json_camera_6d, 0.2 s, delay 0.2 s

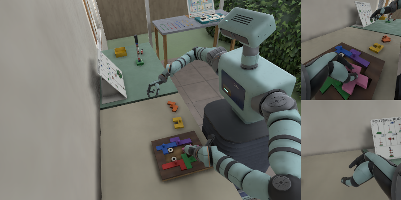R 14 -29 1154, -10 98 -16, -97 -6 22, 20, tips 13 17 105, 13 62 105, 5 36 63. L 215 246 910, 37 19 91, 93 0 -38, 2, tips 13 -29 104, 13 -50 105, 6 -36 60. Base. Camera 848, -10 -76 -64
{"right": {"position": [0.014, -0.029, 1.154], "rotation": [-0.206, -0.175, -0.963, -0.973, -0.063, 0.220], "gripper": 0.020, "thumb": [0.013, 0.017, 0.105], "index": [0.013, 0.062, 0.105], "middle": [0.005, 0.036, 0.063]}, "left": {"position": [0.215, 0.246, 0.910], "rotation": [0.070, -0.981, 0.181, 0.926, -0.003, -0.377], "gripper": 0.002, "thumb": [0.013, -0.029, 0.104], "index": [0.013, -0.050, 0.105], "middle": [0.006, -0.036, 0.060]}, "base": [0.000, 0.000, 0.000]}

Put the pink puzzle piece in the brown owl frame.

{"right": {"position": [0.014, -0.029, 1.154], "rotation": [-0.206, -0.175, -0.963, -0.973, -0.063, 0.220], "gripper": 0.020, "thumb": [0.013, 0.016, 0.104], "index": [0.013, 0.062, 0.105], "middle": [0.005, 0.036, 0.062]}, "left": {"position": [0.212, 0.218, 0.886], "rotation": [0.069, -0.981, 0.181, 0.926, -0.005, -0.377], "gripper": 0.000, "thumb": [0.014, -0.037, 0.101], "index": [0.014, -0.042, 0.103], "middle": [0.005, -0.037, 0.056]}, "base": [0.000, 0.000, 0.001]}
